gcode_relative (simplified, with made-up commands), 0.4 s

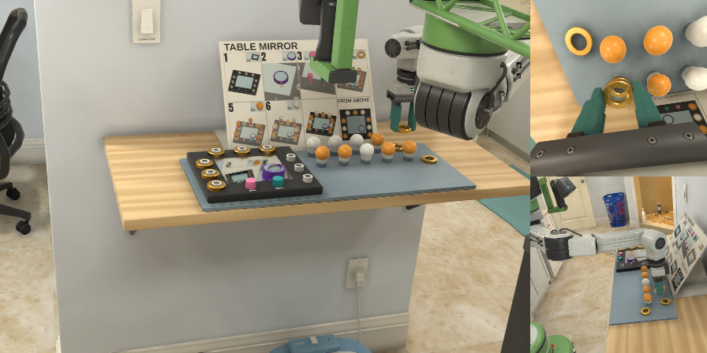R 888 -218 86, 0 -1 -100, 0 100 -1, 40. Base. Camera -710 668 730, 87 -28 -41, -28 -96 5

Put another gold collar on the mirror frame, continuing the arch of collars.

G91 G1 X-14.6 Y88.0 Z7.5 A0.0 B0.0 C0.0 S0.5
